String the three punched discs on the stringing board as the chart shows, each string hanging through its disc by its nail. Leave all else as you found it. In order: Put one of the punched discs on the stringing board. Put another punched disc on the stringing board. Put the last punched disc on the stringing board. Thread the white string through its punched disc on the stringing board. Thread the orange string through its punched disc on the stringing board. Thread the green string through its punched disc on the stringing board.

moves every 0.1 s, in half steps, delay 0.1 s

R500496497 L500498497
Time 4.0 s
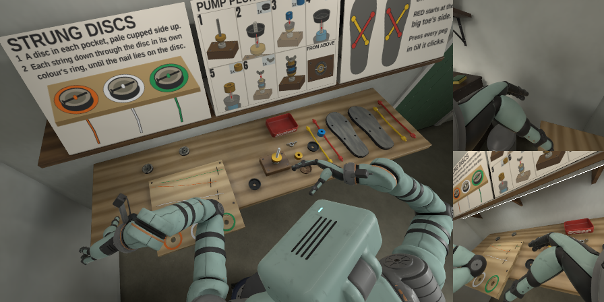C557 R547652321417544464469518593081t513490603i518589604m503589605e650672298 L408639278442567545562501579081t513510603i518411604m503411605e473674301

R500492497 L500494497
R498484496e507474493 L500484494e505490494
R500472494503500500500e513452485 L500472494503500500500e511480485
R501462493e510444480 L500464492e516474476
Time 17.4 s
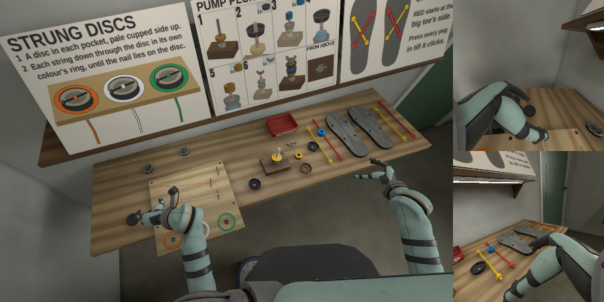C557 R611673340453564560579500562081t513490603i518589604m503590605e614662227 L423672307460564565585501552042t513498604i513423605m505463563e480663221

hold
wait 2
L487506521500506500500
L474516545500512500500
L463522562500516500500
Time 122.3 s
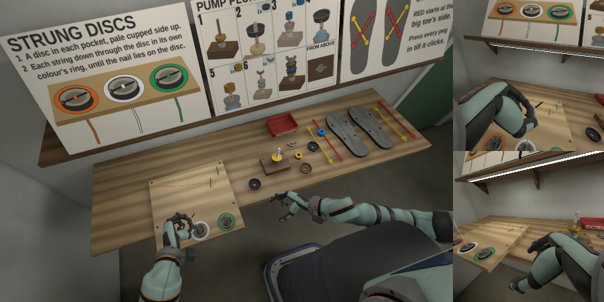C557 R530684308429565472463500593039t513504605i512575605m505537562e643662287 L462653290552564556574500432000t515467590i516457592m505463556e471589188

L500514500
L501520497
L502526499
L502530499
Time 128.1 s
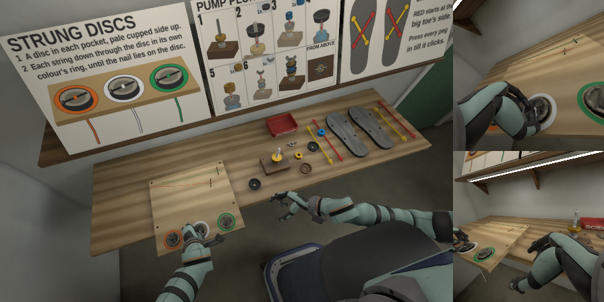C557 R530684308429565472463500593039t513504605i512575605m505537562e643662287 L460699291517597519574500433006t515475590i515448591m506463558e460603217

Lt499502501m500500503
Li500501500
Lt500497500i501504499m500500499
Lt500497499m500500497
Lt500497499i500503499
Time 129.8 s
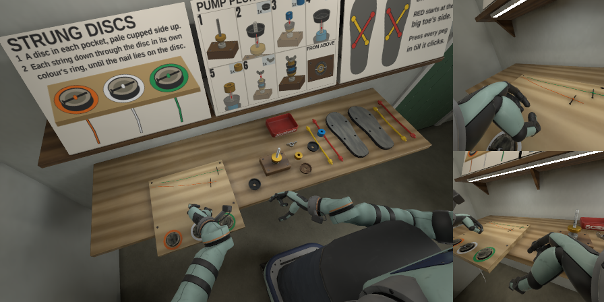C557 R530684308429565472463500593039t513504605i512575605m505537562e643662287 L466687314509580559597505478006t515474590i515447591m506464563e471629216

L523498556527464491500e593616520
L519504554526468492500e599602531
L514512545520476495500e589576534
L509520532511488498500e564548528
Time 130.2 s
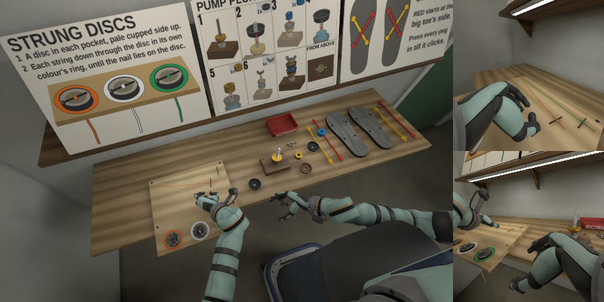C557 R530684308429565472463500593039t513504605i512575605m505537562e643662287 L469687327497566575600500504006t515474590i515447591m506464563e490651223

L506518518e541528518
L504510507501498502500e526516508
L502502503e514508504
Le505504501
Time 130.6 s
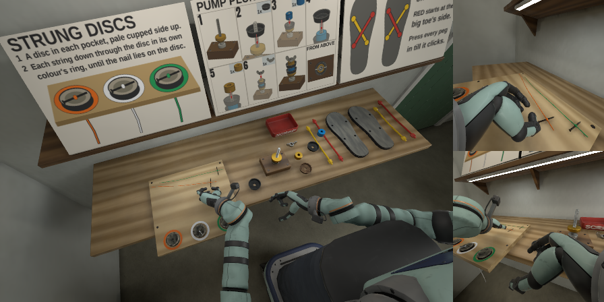C557 R530684308429565472463500593039t513504605i512575605m505537562e643662287 L469691331494564576600500507006t515474590i515447591m506464563e496655226

hold
L503496498
hold
hold
L503510512e512508514
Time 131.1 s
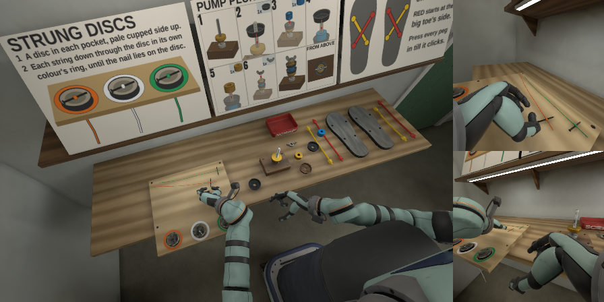C557 R530684308429565472463500593039t513504605i512575605m505537562e643662287 L470691331494564576600500508006t515474590i515447591m506464563e497655226

L502524527e525514527
L501526530e521510532
L502524527
L503520517
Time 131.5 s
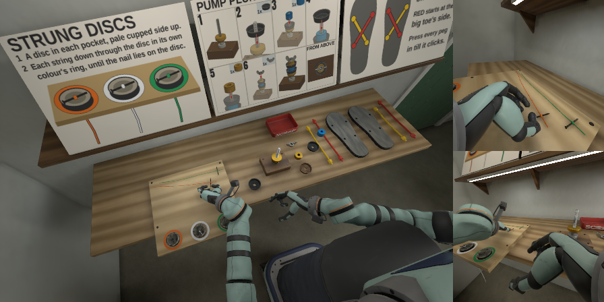C557 R530684308429565472463500593039t513504605i512575605m505537562e643662287 L469696336494564576600500507006t515474590i515447591m506464563e500657231

L502512508e511506512
L501506502e515508505
Le513506502
L502500499
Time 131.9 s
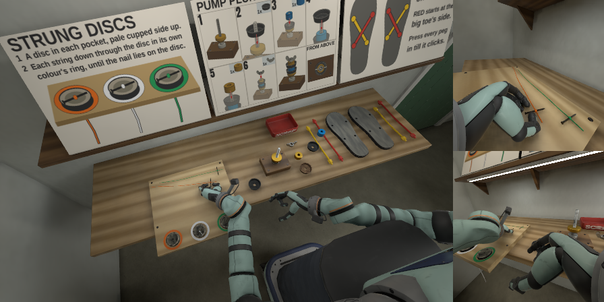C557 R530684308429565472463500593039t513504605i512575605m505537562e643662287 L469700338494564577600500507006t515474590i515447591m506464563e503658235

Lm499500500
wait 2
L502498499
Lt500498501i500502501
Lt500496501i501504501
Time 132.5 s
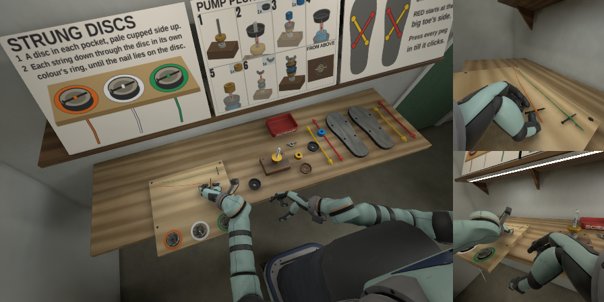C557 R530684308429565472463500593039t513504605i512575605m505537562e643662287 L469700338494564576600500507006t515474590i515447591m505464563e503659235

Lt500496500
Lt499496500i500505500
Li500505500
Lt499497500i500505500
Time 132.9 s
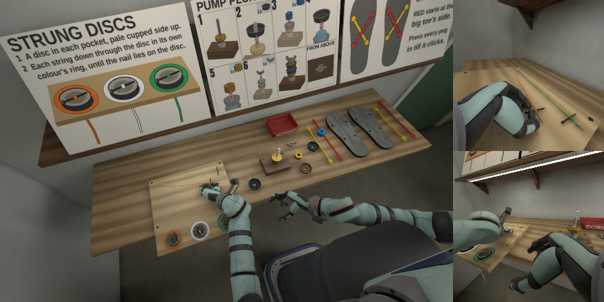C557 R530684308429565472463500593039t513504605i512575605m505537562e643662287 L469700338494564576600500507000t515470591i515452592m505464563e503659235

L502498499t500497500i501505500
L502494499500502500500t499496499
L499476494500504500500t499496500i500503499
L496454486500504500500t500500499i500501499
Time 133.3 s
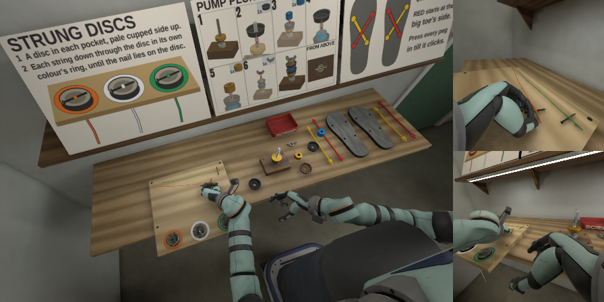C557 R530684308429565472463500593039t513504605i512575605m505537562e643662287 L469699338495564576600500506000t515467591i516456593m505464562e503658235

L492430474502508499500t501498498i501504497m501500499
L488412463502512499500t501497498i501505497m501500497e457476449
L480412454500512500500e448466442
L472418444500512500500m500500497e447458436
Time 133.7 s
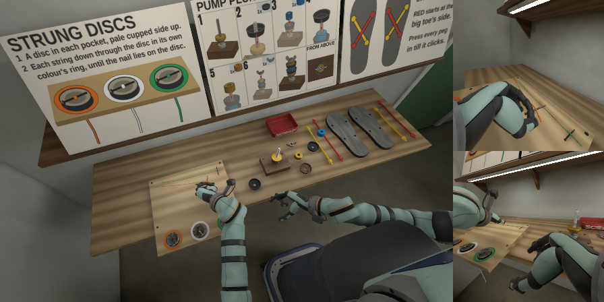C557 R530684308429565472463500593039t513504605i512575605m505537562e643662287 L466681330501564577600500499000t515467591i516457592m506464560e495653223

L466430434500512500500t500496498m500500497e447448424
L460440426500510500500e449438419
L455446422500510500500m500500497e452428417
L455448422501510502500e459418417
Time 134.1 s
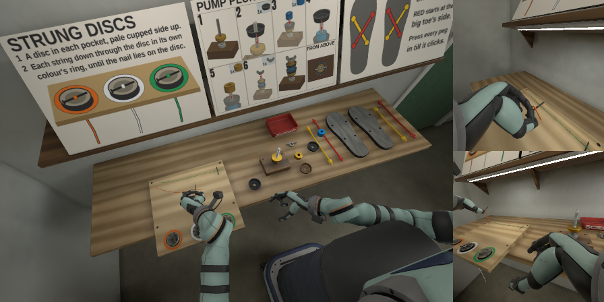C557 R530684308429565472463500593039t513504605i512575605m505537562e643662287 L459669316507564576600499492000t515467591i516457592m506464557e486644210

L455450422501508502500e467410420
L457450421500508500500t501496498m500499498
L457450421500510500500
L457450425500510500500
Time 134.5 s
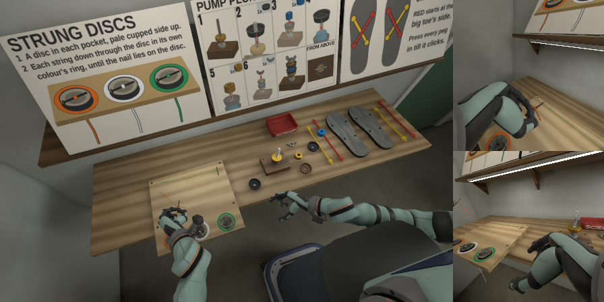C557 R530684308429565472463500593039t513504605i512575605m505537562e643662287 L449659298512564576599500485000t515467590i516457592m506463555e479624192

L462452434500508500500
L468456445500506500500
L479462464
L490468483
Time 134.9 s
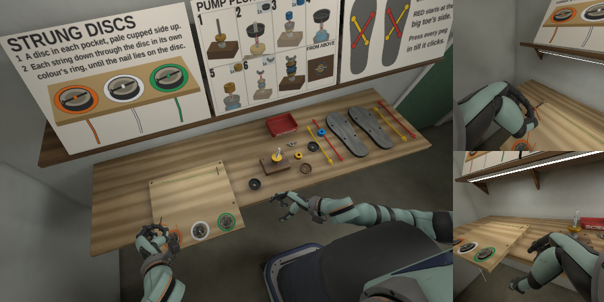C557 R530684308429565472463500593039t513504605i512575605m505537562e643662287 L441649285516565575598499479000t515467590i516457592m506463554e478603180

L496470493501500502500
L498468497
L501470497
L502472499e497470499
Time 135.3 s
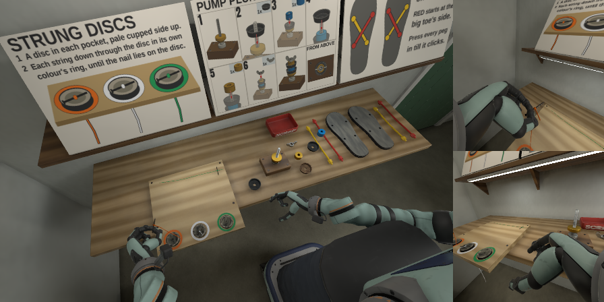C557 R530684308429565472463500593039t513504605i512575605m505537562e643662287 L440643283516564575598500479000t515467590i516457592m506463554e479595178

L502480499
L503488501
hold
hold
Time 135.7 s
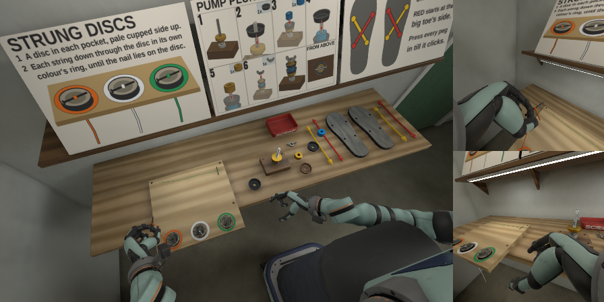C557 R530684308429565472463500593039t513504605i512575605m505537562e643662287 L440639283516564575598500479000t515467590i516457592m506463554e478591178

L502496499
hold
hold
hold
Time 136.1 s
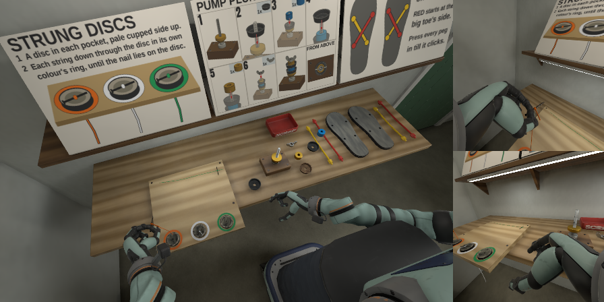C557 R530684308429565472463500593039t513504605i512575605m505537562e643662287 L440639283516564575598500479000t515467590i516457592m506463554e478591178

hold
hold
hold
hold
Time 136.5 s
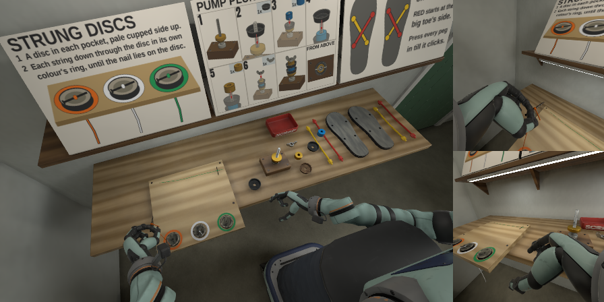C557 R530684308429565472463500593039t513504605i512575605m505537562e643662287 L440639283516564575598500479000t515467590i516457592m506463554e478591178

hold
hold
hold
hold
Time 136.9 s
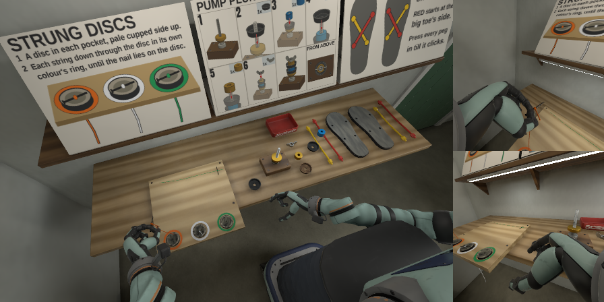C557 R530684308429565472463500593039t513504605i512575605m505537562e643662287 L440639283516564575598500479000t515467590i516457592m506463554e478591178

hold
hold
hold
hold
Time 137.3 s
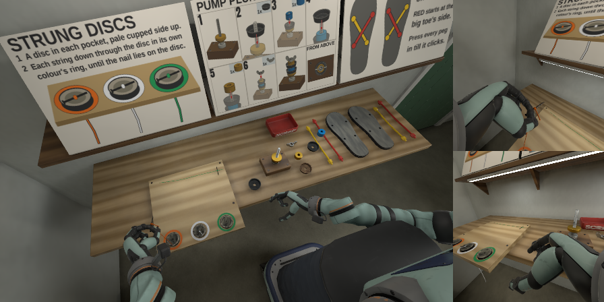C557 R530684308429565472463500593039t513504605i512575605m505537562e643662287 L440639283516564575598500479000t515467590i516457592m506463554e478591178

hold
hold
hold
hold
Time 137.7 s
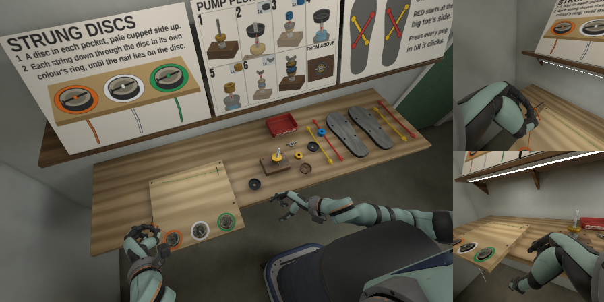C557 R530684308429565472463500593039t513504605i512575605m505537562e643662287 L440639283516564575598500479000t515467590i516457592m506463554e478591178

hold
hold
hold
hold
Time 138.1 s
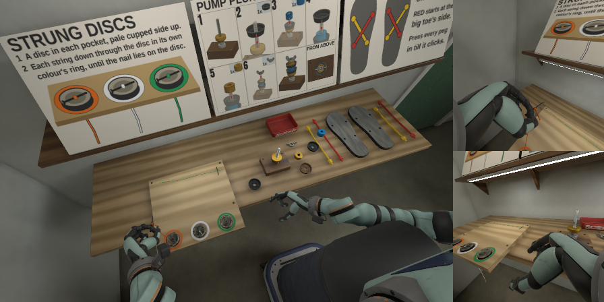C557 R530684308429565472463500593039t513504605i512575605m505537562e643662287 L440639283516564575598500479000t515467590i516457592m506463554e478591178

hold
hold
hold
hold
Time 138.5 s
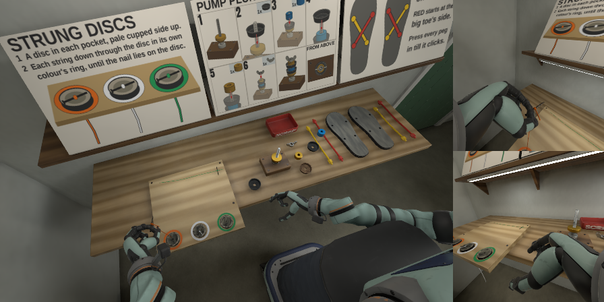C557 R530684308429565472463500593039t513504605i512575605m505537562e643662287 L440639283516564575598500479000t515467590i516457592m506463554e478591178

hold
hold
hold
hold
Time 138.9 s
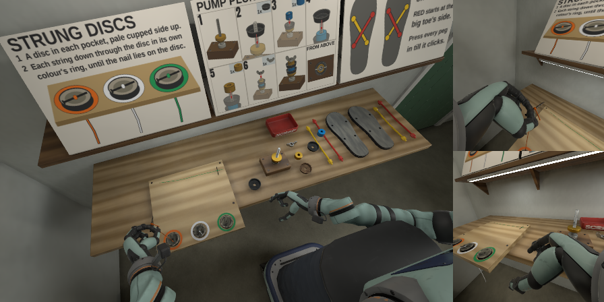C557 R530684308429565472463500593039t513504605i512575605m505537562e643662287 L440639283516564575598500479000t515467590i516457592m506463554e478591178

hold
hold
hold
hold
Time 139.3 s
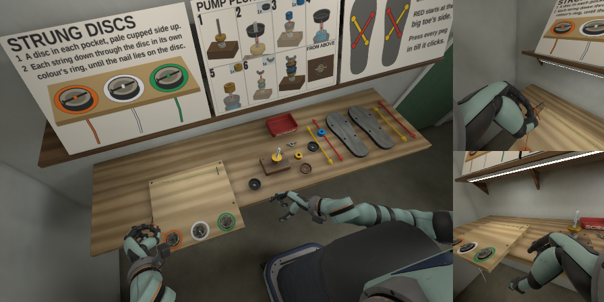C557 R530684308429565472463500593039t513504605i512575605m505537562e643662287 L440639283516564575598500479000t515467590i516457592m506463554e478591178

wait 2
L503498501
hold
L503498501
L501498502
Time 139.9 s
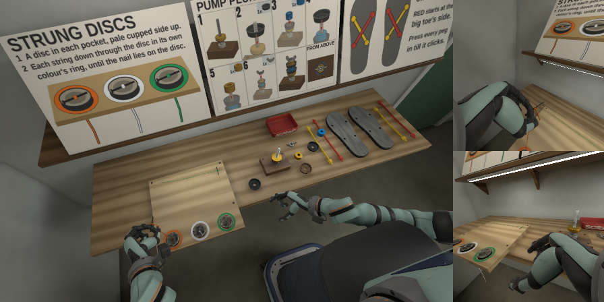C557 R530684308429565472463500593039t513504605i512575605m505537562e643662287 L440639283516564575598500479000t515467590i516457592m506463554e478591178

L502498503
L504498502
L503498501
L503498501
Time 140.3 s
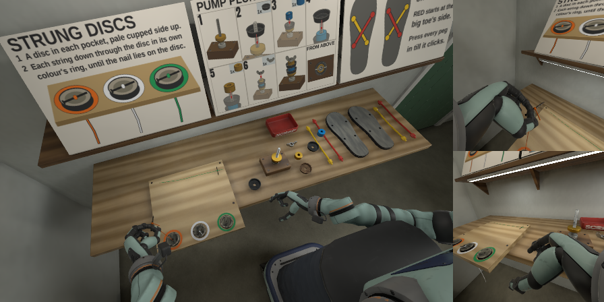C557 R530684308429565472463500593039t513504605i512575605m505537562e643662287 L440640283516564575598500479000t515467590i516457592m506463554e478591178

hold
L503498501
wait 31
L503496501
hold
hold
L503498501
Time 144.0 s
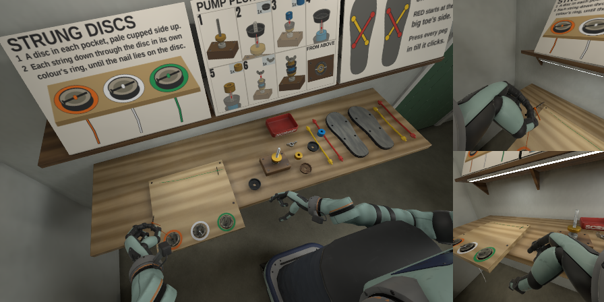C557 R530684308429565472463500593039t513504605i512575605m505537562e643662287 L440640284516564575598500479000t515467590i516457592m506463554e478592179

hold
hold
L503496501
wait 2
L500498500
hold
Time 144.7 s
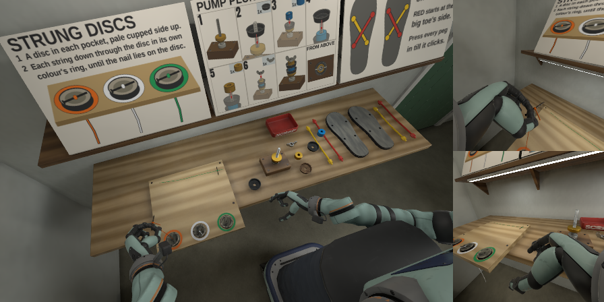C557 R530684308429565472463500593039t513504605i512575605m505537562e643662287 L440640284516564575598500479000t515467590i516457592m506463554e478592179

L503500501
L503500501
L503500501
L503502501
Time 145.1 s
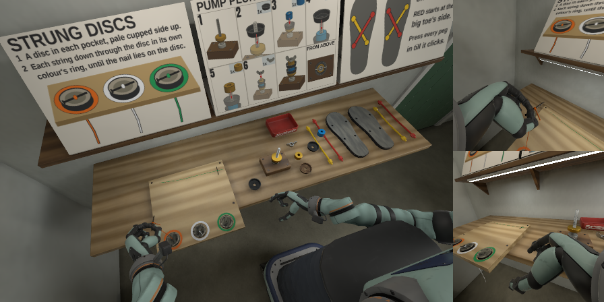C557 R530684308429565472463500593039t513504605i512575605m505537562e643662287 L440641284516564575598500479000t515467590i516457592m506463554e478593179

L502504499
L502504499
L503506498
L503508498
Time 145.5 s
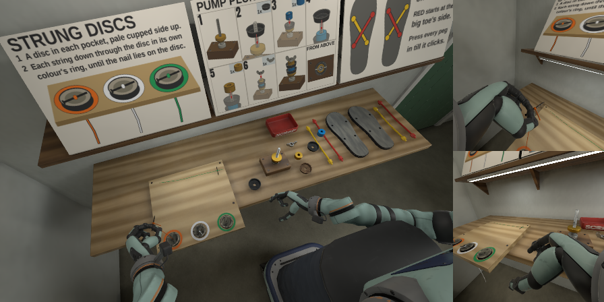C557 R530684308429565472463500593039t513504605i512575605m505537562e643662287 L440642284516564575598500479000t515467590i516457592m506463554e478594179

hold
L503498501
hold
hold
L502500499
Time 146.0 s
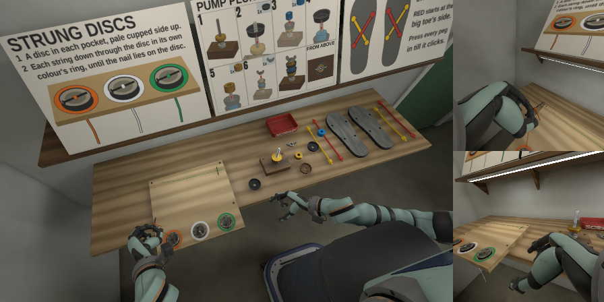C557 R530684308429565472463500593039t513504605i512575605m505537562e643662287 L440644284516564575598500479000t515467590i516457592m506463554e478595179

L502502499
L502504499
L502508499
L502512499
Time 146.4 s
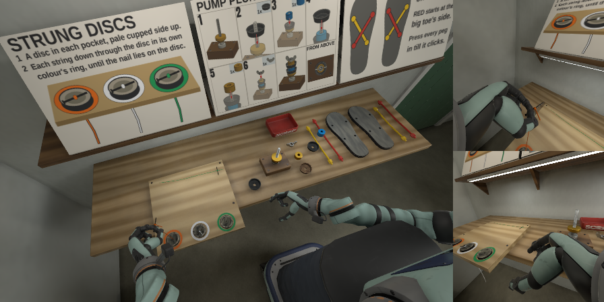C557 R530684308429565472463500593039t513504605i512575605m505537562e643662287 L440645284516564575598500479000t515467590i516457592m506463554e478596179

L502514499
L503518501
L504522500
L502526499
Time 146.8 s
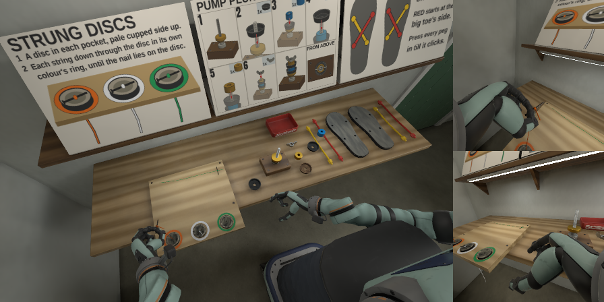C557 R530684308429565472463500593039t513504605i512575605m505537562e643662287 L440650284516564575598500479000t515467590i516457592m506463554e479600179

L502534499
L502540499
L503544501
L503548501
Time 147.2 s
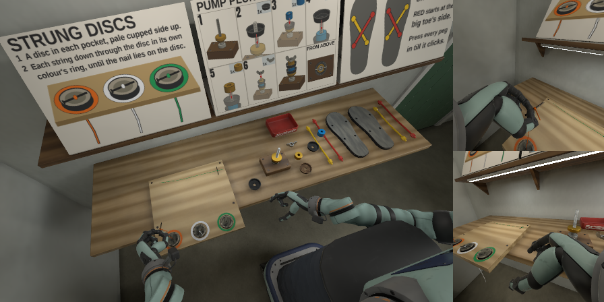C557 R530684308429565472463500593039t513504605i512575605m505537562e643662287 L440658284516564575598500479000t515467590i516457592m506463554e480607180

L502550499
L502552499
L503554501
L504554500
